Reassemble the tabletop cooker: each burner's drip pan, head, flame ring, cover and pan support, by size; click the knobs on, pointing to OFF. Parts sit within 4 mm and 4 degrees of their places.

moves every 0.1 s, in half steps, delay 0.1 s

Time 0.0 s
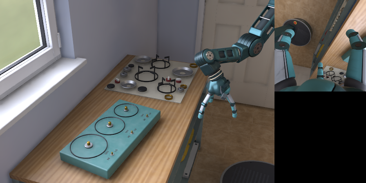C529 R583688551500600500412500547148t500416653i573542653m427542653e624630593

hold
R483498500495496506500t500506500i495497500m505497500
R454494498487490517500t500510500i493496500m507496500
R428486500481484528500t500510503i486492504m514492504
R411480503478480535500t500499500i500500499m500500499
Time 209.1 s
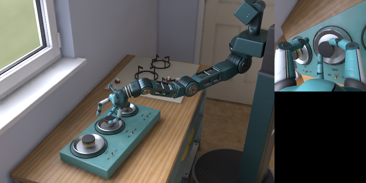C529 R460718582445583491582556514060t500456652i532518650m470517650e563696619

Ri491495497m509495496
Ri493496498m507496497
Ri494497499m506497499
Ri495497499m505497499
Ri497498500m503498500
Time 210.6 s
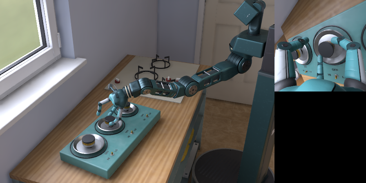C529 R461718582445583491582556514072t500456652i538522652m462522652e563697619

hold
R500480500
R500464500
R500472500
R500490500
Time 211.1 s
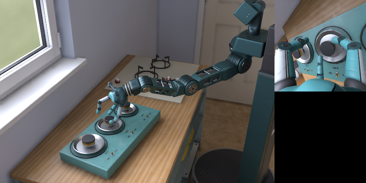C529 R460713582445583491582556514072t500456652i538522652m461522652e563693619

hold
hold
R499474526500504500500t500494500i505503500m495503500
R495454555500510500500t500488500i510506500m490506500
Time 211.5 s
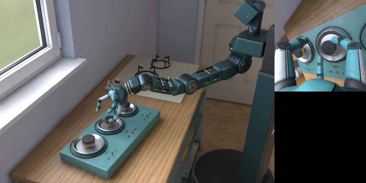C529 R460711584445583492582556513075t500454652i539523652m460523652e562693620

R492464582499518498500t500484500i514508500m486508500
R493484596498524497500t500483500i516509500m485509500
R490494603499526496500t500483500i516509500m485509500
R490496606500524497500t500484501i516509500m484509500
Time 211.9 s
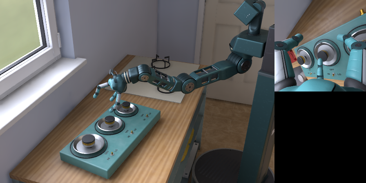C529 R459705604446584500584554499116t500433652i557533653m443533653e560696627

R493496606500524497500t500482500i515509500m485509500
R493496606500526497500t500489500
R490494606500526497500
R491494605500524497500
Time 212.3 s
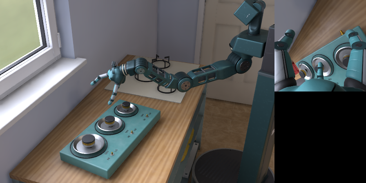C529 R457705628448585510583553482148t500417653i572542653m428542653e557697635

R497494606500524497500
R503494606500526497500
R510494606499526496500
R513494604498526497500
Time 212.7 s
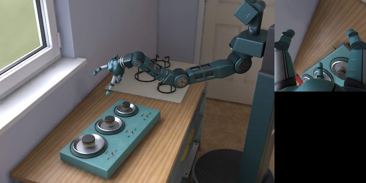C529 R458703652453586519580550467148t500417653i572542653m428542653e555696645

R518494603499526498500
R525494603500526497500
R529494602499526496500
R529494602498526497500
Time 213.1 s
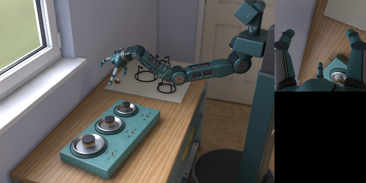C529 R463702675459587526572548451148t500417653i572542653m428542653e554697654

R529494602499526498500
R529494602500526497500
R528496601499526496500
R526496595498524497500
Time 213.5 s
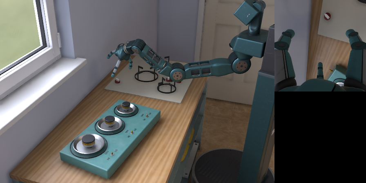C529 R470701698467589532562546437148t500417653i572542653m428542653e554696664

R520496576499518498500
R515496551502512499500
R508496524502508499500
hold
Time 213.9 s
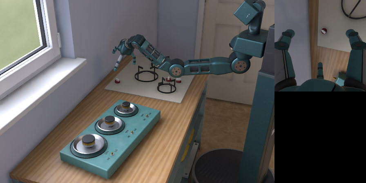C529 R473700710471589535556545430148t500417653i572542653m428542653e554694670

hold
hold
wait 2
R499502498
hold
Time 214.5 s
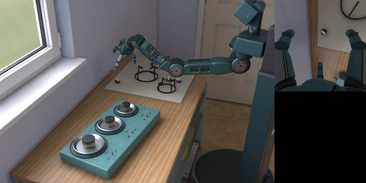C529 R473700710472589536555546430148t500417653i572542653m428542653e554694670

hold
hold
B497500498
B488500493
B476500486
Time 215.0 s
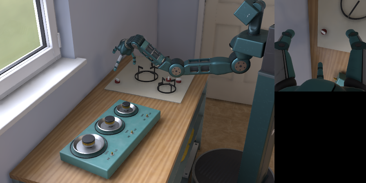C529 R474701710472589536555545430148t500417653i572542653m428542653e556694669

B464501479
R506492498 B453501473
B445501469
B441502466
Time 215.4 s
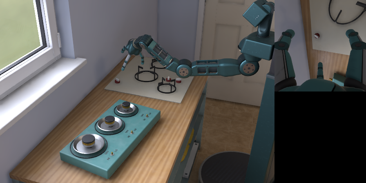C529 R492701711474589537550545426148t500417653i572542653m428542653e572694664

B438502463
B438502465
R500500500 B441502467
B448502470
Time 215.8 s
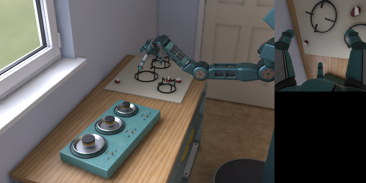C529 R521700710479589540542546421148t500417653i572542653m428542653e595694655

B456501475
R497504502 B466501482
R494504499 B478500488
B491500495
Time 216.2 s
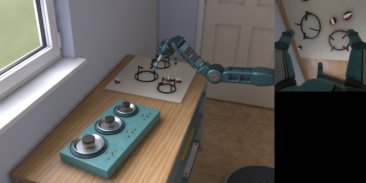C529 R539700707481589542536546419148t500417653i572542653m428542653e607694648

hold
hold
hold
hold
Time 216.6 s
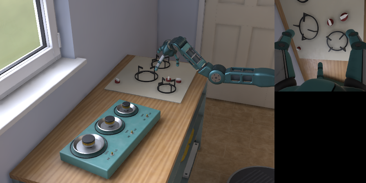C529 R539701707482589542536545418148t500417653i572542653m428542653e607694648

hold
hold
hold
R500516500
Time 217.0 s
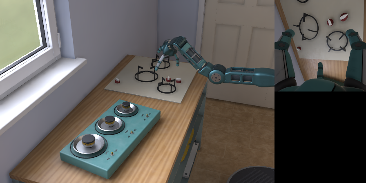C529 R539701707482589542536545418148t500417653i572542653m428542653e607694648

R502536499
R503564500
R503586500
R503592500
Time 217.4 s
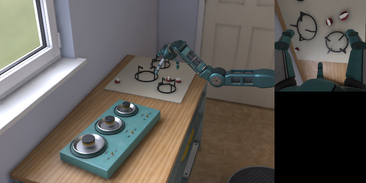C529 R540711707482589542536545418148t500417653i572542653m428542653e609704647

R501582502
R500562500
R500538500
R500518500
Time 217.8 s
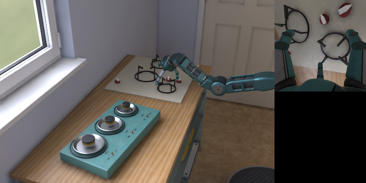C529 R540727707482589542536546418148t500417653i572542653m428542653e612712646

hold
hold
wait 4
Ri498499500m502499500
Ri490494504m510494504
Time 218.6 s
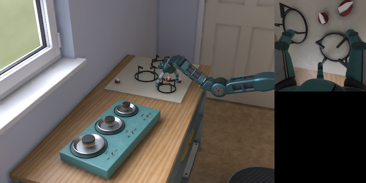C529 R540728707482589542536546418148t500417653i572541653m428541653e612713646

hold
Ri490494503m510494503
Ri490494503m510494503
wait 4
Ri495497502m505497502
Ri499500500m500500501
Ri501500500m499500500
Rm501500500
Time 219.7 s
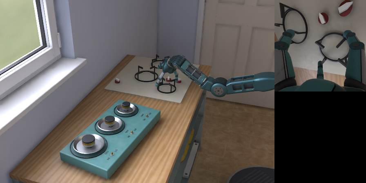C529 R540728707482589542536545418144t500417653i569540654m432539655e612713646

Ri499500500
hold
Ri504502497m496502497
Ri491495502m506496501
Ri489494503
hold
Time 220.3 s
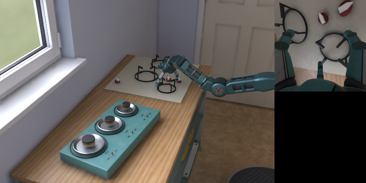C529 R540728707482589542536545418142t500417653i566538654m433539654e612713646

Ri492496503
Ri493496502m506497502
Ri493497502
hold
Ri493497502
Ri493497502
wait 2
R502490499
R502478499
R500456500
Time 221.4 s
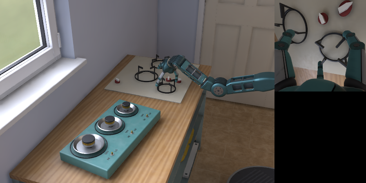C529 R540727707482589542536545418142t500417653i566538655m433539654e612712646

R503440498500502500500
R516448496500514500500
R527464493500528500500
R533472491500534500500
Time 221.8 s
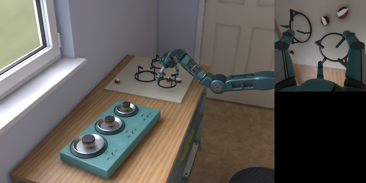C529 R543717707485589543529546416142t500417653i566538655m432539654e609706645

R536474492499534498500
R536472492499536498500
R534472493500536500500
R534472493500536500500
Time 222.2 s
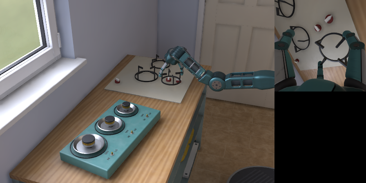C529 R550711705497589545506545411142t500417653i566538655m432539654e607700643

R536474492499536498500
R536474492499536498500
R534472493500536500500
R534472493500534500500
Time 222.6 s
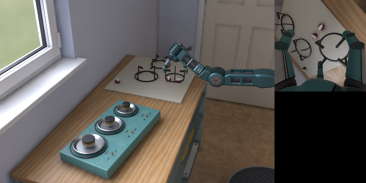C529 R559706703509589545481546413142t500417653i566538655m432539654e605692643

R534474493499532498500
R526480496499526498500
R518486497499518498500
hold
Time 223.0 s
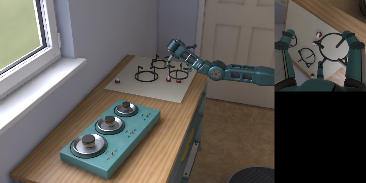C529 R565701702519589542463546419142t500417653i566538655m432539654e605684644

hold
hold
R502494499
R502480499e500484500
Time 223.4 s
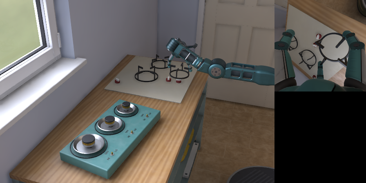C529 R566701702520589541462546420142t500417653i566538655m432539654e605683644

R500462500e500466500
R500454500e500456503
R502454499e500454500
R500454500e500456500
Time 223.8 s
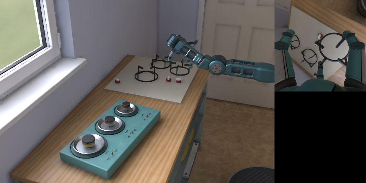C529 R566693702520589541462546420142t500417653i566538655m432539654e605674644

R500462500e501460502
R500476500e503476500
hold
hold
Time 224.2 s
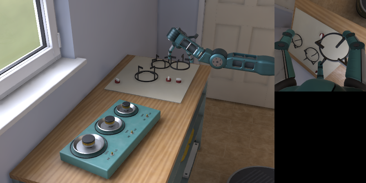C529 R566686702520589541462546420142t500417653i566538655m432539654e605669644

hold
hold
hold
B503500504
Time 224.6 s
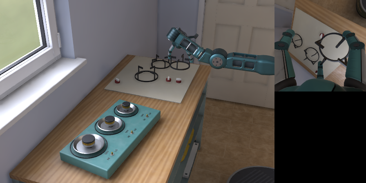C529 R566686702520589541462546420142t500417653i566538655m432539654e605669644

B513500515
B527501531
R494502502 B541502547
R491504501 B551503557
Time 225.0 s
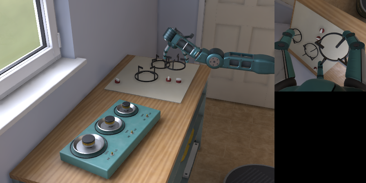C529 R551685698516589543469546417142t500417653i566538655m432539654e594669644

R494502499 B556503562
B555503562
B550503557
B542502547
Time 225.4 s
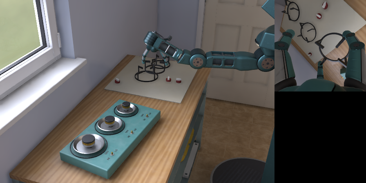C529 R518686687508589545485546412142t500417653i566538655m432539654e572668642

B530501532
R506494501500500503500 B515501516
B505500509
B506500517
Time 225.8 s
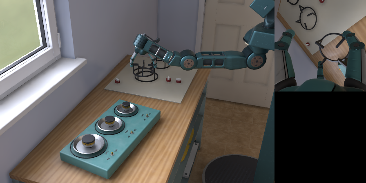C529 R508686682505589545491545411142t500417653i566538655m432539654e564669640

R503496498 B513501534
B519501550
R492506499 B524502559
B526502564
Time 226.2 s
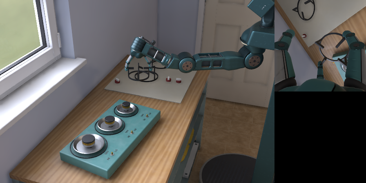C529 R495686662498589545504545411142t500417653i566538655m432539654e557669629

R502494496 B526502564
B525502562
B523501555
B518501543
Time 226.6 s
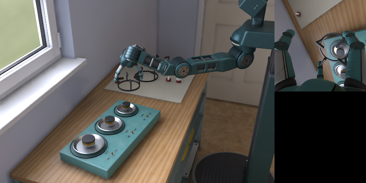C529 R483686634489589544520546413142t500417653i566538655m432539654e550669614

R502498503 B512501530
B505501515
R504496505
hold
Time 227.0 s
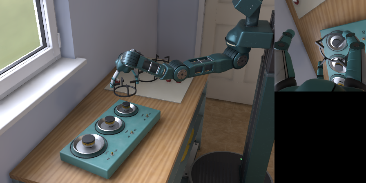C529 R480686626487589544525546415142t500417653i566538655m432539654e548669609

R501498502
hold
hold
hold
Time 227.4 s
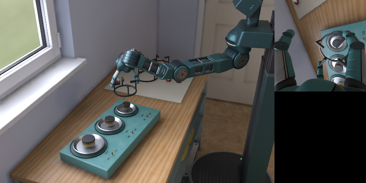C529 R480686626487589544525545415142t500417653i566538655m432539654e548669609

hold
hold
R502514499 B500500500
R502534499
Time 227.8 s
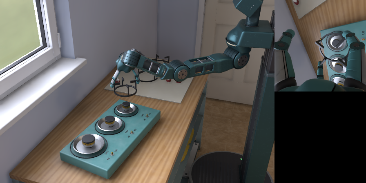C529 R480687626487589543525545415142t500417653i566538655m432539654e548670609

R503556498500502500500
R502570496500504500500
R502578496
R502576499
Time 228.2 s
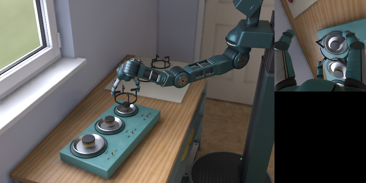C529 R481702626488589544523546414142t500417653i566538655m432539654e549681609

R503564500
R500550500
R500534500
R503520500
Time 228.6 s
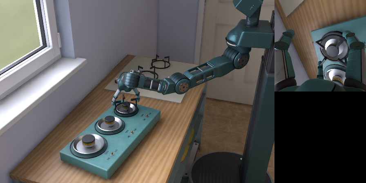C529 R481714626488589544524546414142t500417653i566538655m432539654e551688610

R500508500
hold
R500500500
hold
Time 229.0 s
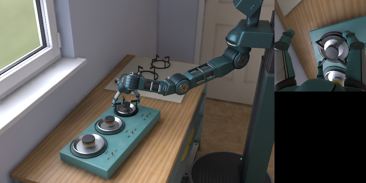C529 R481715626488589544524545414142t500417653i566538655m432539654e551688610

Ri495497502m505497502
Ri498499501m502499501
Ri501500500m499500500
R500498500t500498500i501501500
Rt500497500i502501500m498501500
R500496500
R500492500i501500500
R500474500t500500499i501501499m499501499
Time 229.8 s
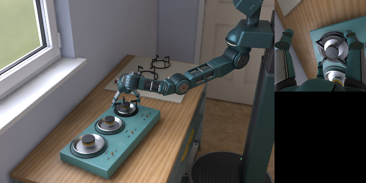C529 R481714626488589544524545414148t500414653i569540655m430541654e551688610

R501458502i503502498m498501498
R501468502i504502498m497501499
hold
R500500500i502501499m498501500
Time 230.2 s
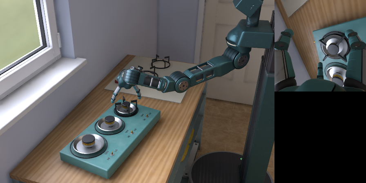C529 R481708626488589544524545414148t500414652i572542653m427542653e550685610

Rt500501500i502501499
R498500504500498500500t500505501i498499500m503498500
R484498522499486498500t500511501i493496500m508495500
R470496541495474496500t500513501i490494500m510494500
R462496554495468496500t500507500i496498500m504498500
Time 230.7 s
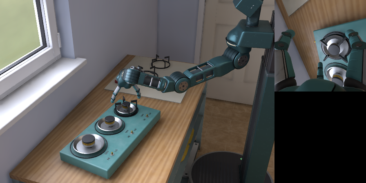C529 R478708629485590542530544416140t500422653i568539653m432539653e549688613

R462494557495466496500t500502501i495497502m504497502
R464494556495466496500t500495500i499499500m501500500
R461494555495468496500t500500499i498499499m502499499
R461494555495468496500t500503499
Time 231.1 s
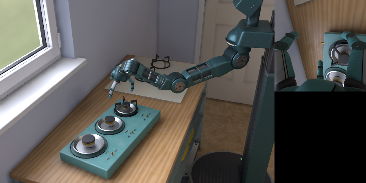C529 R470707641479592534552539425130t500425653i562536654m437536654e547692624

R461494555495466496500t500503500m499500500
R462494557495466496500t500508501i490495501m509495501
R462492557495468496500t500501500i499499500m501499500
R461494555493468497500t500504500i493496501m506496500
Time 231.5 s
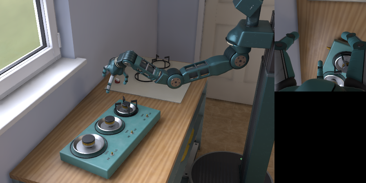C529 R461706653476594524571534439119t500431653i558534653m441534653e545689636

R461494555493466497500t500498499i504502499m497502499
R462494554495468496500
R465494550495470496500
R472496540495476496500t500499500i502501500
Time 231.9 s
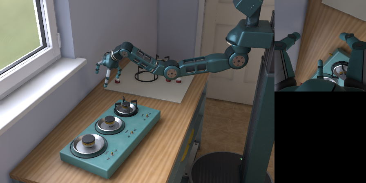C529 R453705665474596514585529457123t500430652i560535652m440535653e543680648

R481498526496484498500
R491498511
hold
hold
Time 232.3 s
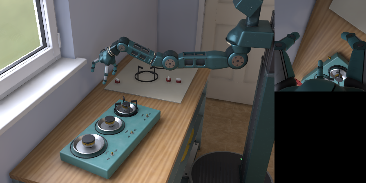C529 R449704670475596510590527465125t500429652i561535653m439535653e542674651

hold
hold
B500500494
B499500484
